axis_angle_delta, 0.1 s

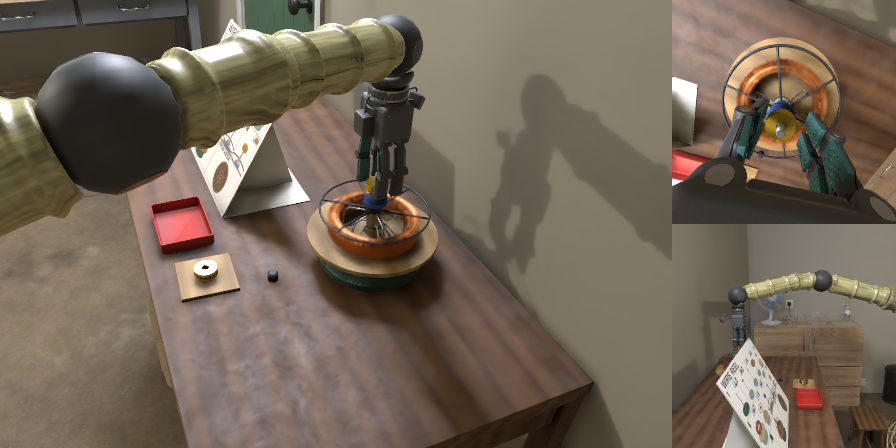R 1017 -313 178, 0 0 -100, -35 -94 0, 50. Camera 360 -819 697, 59 54 -60, 70 -72 4

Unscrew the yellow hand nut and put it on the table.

position: 0.0 0.1 0.0; rotation: 0.09 0.44 0.89 0.3; gripper: 5.0
